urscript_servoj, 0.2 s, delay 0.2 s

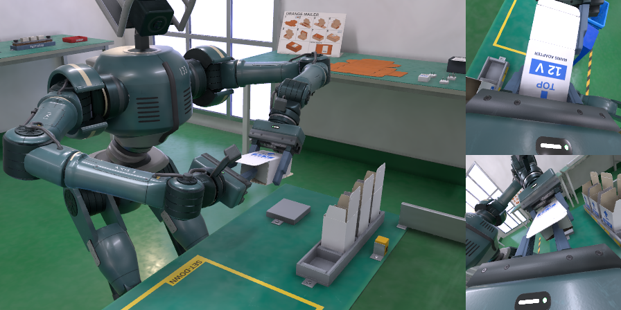R joints 89 45 -99 78 -2 72 -77, 488 -92 202, -26 96 -10, 91 21 -36, 35. L joints 97 32 -92 99 -75 46 -12, 493 -37 171, 17 -69 -70, -97 -25 0, 63. Torso joints 254. Base. Camera 1119 -759 589, -65 66 -36, 71 70 1
servoj([1.5504, 0.7877, -1.7193, 1.3600, -0.0339, 1.2531, -1.3422]) # right
rq_move(173) # right
servoj([1.6964, 0.5527, -1.6123, 1.7259, -1.3103, 0.7994, -0.2112]) # left
rq_move(109) # left
set_torso([0.254])
set_base([0.000, 0.000, 0.0000])

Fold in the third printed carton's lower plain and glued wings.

servoj([1.6426, 0.7993, -1.7521, 1.4064, -0.1024, 1.2165, -1.2094]) # right
rq_move(116) # left
